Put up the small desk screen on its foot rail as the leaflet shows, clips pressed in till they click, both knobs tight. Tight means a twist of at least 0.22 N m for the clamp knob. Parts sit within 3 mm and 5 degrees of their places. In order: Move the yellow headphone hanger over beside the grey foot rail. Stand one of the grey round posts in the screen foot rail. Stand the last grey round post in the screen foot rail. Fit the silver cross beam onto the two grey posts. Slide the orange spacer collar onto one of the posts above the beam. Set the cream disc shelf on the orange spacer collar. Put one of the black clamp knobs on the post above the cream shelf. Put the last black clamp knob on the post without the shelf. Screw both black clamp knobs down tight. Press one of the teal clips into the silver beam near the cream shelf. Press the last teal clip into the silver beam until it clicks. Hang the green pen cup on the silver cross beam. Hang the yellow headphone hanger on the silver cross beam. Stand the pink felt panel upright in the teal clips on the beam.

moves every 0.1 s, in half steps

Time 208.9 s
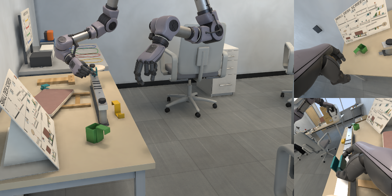C520 R427618668581556518514512402021t515521624i522569625m505545563r488543555l472540551e443555722 L500589540500600500572500569047t515484625i523423626m505422626r489460566l473462559e574555613

R502516499502500501500
R501512498
R500510500
R500506500
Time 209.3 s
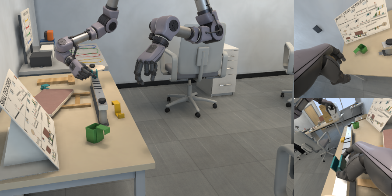C520 R427620667581556518514512402021t515521624i522569625m505545563r488543555l472540551e443555720 L500589540500600500572500569047t515484625i523423626m505422626r489460566l473462559e574555613

hold
hold
hold
R500504500
R500508500
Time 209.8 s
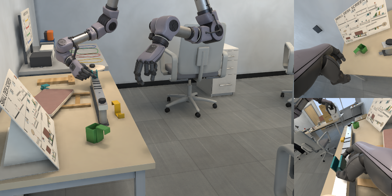C520 R427621667581556518514512402021t515521624i522569625m505545563r488543555l472540551e444556720 L500589540500600500572500569047t515484625i523423626m505422626r489460566l473462559e574555613

R500512500498498499500
R498514499493494498500
R499514498489492497500
R502516499487490497500
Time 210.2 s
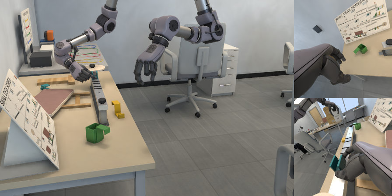C520 R427623667581556519518506402022t519520624i522568625m505545563r488543555l472540551e442556716 L500589540500600500572500569047t515484625i523423626m505422626r489460566l473462559e574555613

R502516499489492497500
R502516499491494498500t499536487
hold
R504512501
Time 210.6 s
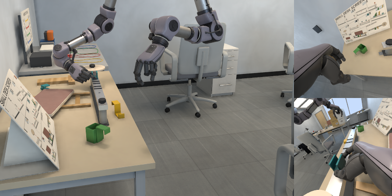C520 R426624667581555519522501402022t522520624i522568625m505545563r488543555l472540551e439555713 L500589540500600500572500569047t515484625i523423626m505422626r489460566l473462559e574555613

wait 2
Rt496530491i497472489
Rt496526493i498476491
R504506501505504505500t495522494i498479493
R502500501512508505500t495520495i498481494
R503496503516512504500t496519496i499483495
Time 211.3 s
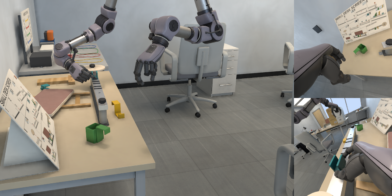C520 R427623667581556519520505402022t519520624i522569625m505545563r488543555l472540551e441556715 L500589540500600500572500569047t515484625i523423626m505422626r489460566l473462559e574555613

R501494502516512504500t498518497i499484496
R501494502t501517497i499485496
Rt503516497
Rt505515497i499485496
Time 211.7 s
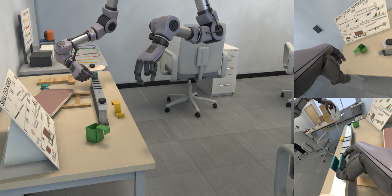C520 R427623667581556519514512402022t515520625i522569626m505545563r488543555l472540551e443556718 L500589540500600500572500569047t515484625i523423626m505422626r489460566l473462559e575555613

hold
hold
Rt505514497
R500496500t506514497
Ri498486496
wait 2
R500498500t503507499i499493498
R500500500t500499500i500499500
Ri500501500
hold
Rt501500500i500501500
Rt500499500i500501500
Rt500495500i500505500m500500501r500500501
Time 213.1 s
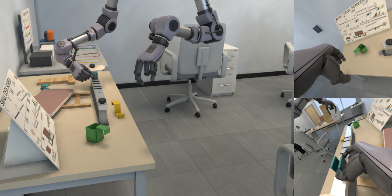C520 R427622667581556519514512402026t516518625i523572626m505545563r488543555l472540551e443556718 L500589540500600500572500569047t515484625i523423626m505422626r489460566l473462559e574555613

Rt500492500i501509500m500499505r500498505l500499504
Rt500494500m500498507r500499505
Rt499498500m500499508r500499505l500499504
Rr500499505l500499504
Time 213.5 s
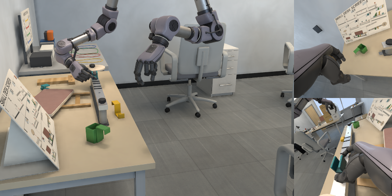C520 R427622667581556519514512402036t516511625i523580626m505543569r488542560l472539554e443556718 L500589540500600500572500569047t515484625i523423626m505422626r489460566l473462559e574555613

R500494500i500501500m500500504r500499505l500499504
R500484500r500499504l500499503
R498468501l500499502
R498446501499500502500
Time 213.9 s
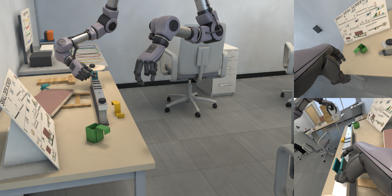C520 R427619667581556519514512402036t515512625i524581626m505543574r489540566l473538559e443555721 L500589540500600500572500569047t515484625i523423626m505422626r489460566l473462559e575555613

R490432503496498507500
R479426506491494513500
R465430507485490521500
R452442513477486531500
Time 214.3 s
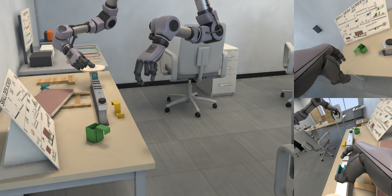C520 R422605668574565518518508402036t515512625i524581626m505543574r489540566l473538559e441551732 L500589540500600500572500569047t515484625i523423626m505422626r489460566l473462559e575555613

R441456518469482541500
R433470520467480546500
R427476521465478548500
R425480522464476551500
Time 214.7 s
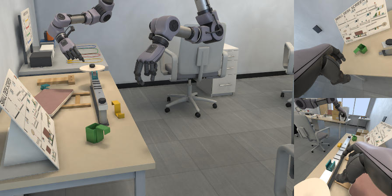C520 R410598671550586511529495404036t515512625i524581626m505543574r489540566l473538559e433541743 L500589540500600500572500569047t515484625i523423626m505422626r489460566l473462559e575555613

R428482523464476551500
R428482523464478551500
R426482524464478551500
R428484523464478551500
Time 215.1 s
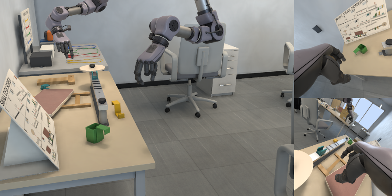C520 R391594676511599490551486415036t515512625i524581626m505543574r489540566l473538559e424527755 L500589540500600500572500569047t515484625i523423626m505422626r489460566l473462559e575555613

R428486523464478551500
R428488525465478548500
R433488522469480545500
R445490519473484538500
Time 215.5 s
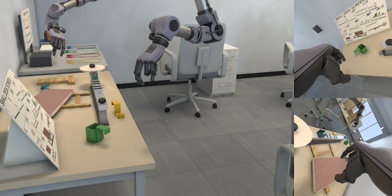C520 R375591680480591465568487428036t515512625i524581626m505543574r489540566l473538559e418512761 L500589540500600500572500569047t515484625i523423626m505422626r489460566l473462559e575555613

R458494513480488528500
R473496509487492520500
R485498504492494510500
R494500502497498505500
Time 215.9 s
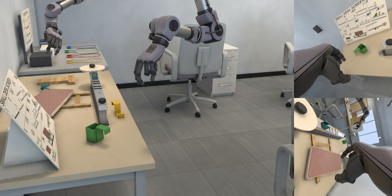C520 R368590682469583454574491434036t515512625i524581626m505543574r489540566l473538559e416509761 L500589540500600500572500569047t515484625i523423626m505422626r489460566l473462559e575555613

hold
hold
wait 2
B500500499
B505498489
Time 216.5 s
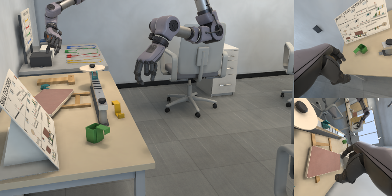C520 R368590682468583454575491434036t515512625i524581626m505543574r489540566l473538559e416509761 L500589540500600500572500569047t515484625i523423626m505422626r489460566l473462559e574555613

B514493471
B523489454
B526487447
B525487449
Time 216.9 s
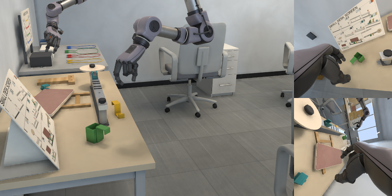C520 R361590696463583458566491426036t515512625i524581626m505543574r489540566l473538559e419509769 L477589540500600500580500560047t515484625i523423626m505422626r489460566l473462559e559555603

B518491463
B509496482
hold
hold
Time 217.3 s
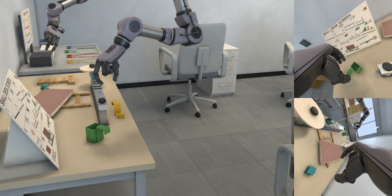C520 R359590704461583460561491421036t515512625i524581626m505543574r489540566l473538559e421509774 L463589541501600500584500554047t515484625i523423626m505422626r489460566l473462559e549555599

hold
hold
hold
hold
R500504500 L500504500
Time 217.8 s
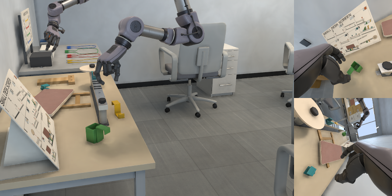C520 R359590704461583460561491421036t515512625i524581626m505543574r489540566l473538559e421509774 L463589541500600500584500555047t515484625i523423626m505422626r489460566l473462559e550555599

R500516500e500516500 L500516500e500516500
R500534500e500532500 L500534500e500534500
R500546500e502548499 L500546500e500546500
R500550500e503554497 L500550500e499544502
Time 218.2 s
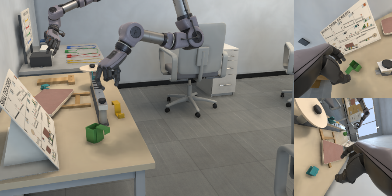C520 R359596704461583460561491421036t515512625i524581626m505543574r489540566l473538559e422516773 L463596541500600500584500555047t515484625i523423626m505422626r489460566l473462559e550561599

R500550500e503554497 L500550500e499542504
R500542500e500542500 L500542500e500542500
R500526500e493520506 L500526500e502538493
hold
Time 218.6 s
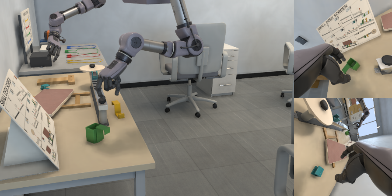C520 R359605704461583460561491421036t515512625i524581626m505543574r489540566l473538559e422524774 L463604541500600500584500555047t515484625i523423626m505422626r489460566l473462559e550570599

hold
hold
hold
R500500500
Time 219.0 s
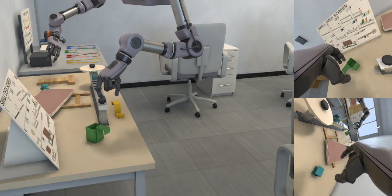C520 R359605704461583460561491421036t515512625i524581626m505543574r489540566l473538559e421524774 L463604541500600500584500555047t515484625i523423626m505422626r489460566l473462559e550570599

R498506499
R495516495
R489536488
R480562480
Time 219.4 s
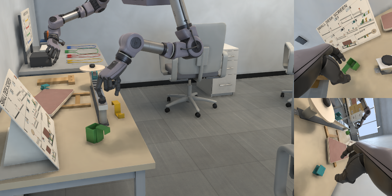C520 R357610703461583460561491422036t515512625i524581626m505543574r489540566l473538559e423531771 L463604541500600500584500555047t515484625i523423626m505422626r489460566l473462559e550570599

R474586472
R470604466500500500500
R470606466
R474598472500500500500
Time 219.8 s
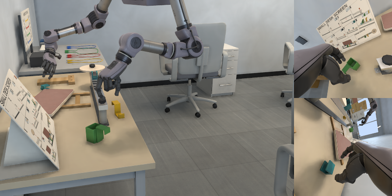C520 R351631696461582459562490422036t515512625i524581626m505543574r489540566l473538559e423554750 L463604541500600500584500555047t515484625i523423626m505422626r489460566l473462559e550571599

R479580476
R485558483502500499500
R489538490
R493524496
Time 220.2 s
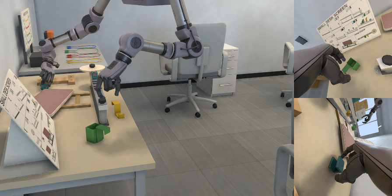C520 R348642693462583459562490422036t515512625i524581626m505543574r489540566l473538559e416558733 L463604541500600500584500555047t515484625i523423626m505422626r489460566l473462559e550571599

R498512499
hold
R498502501
hold
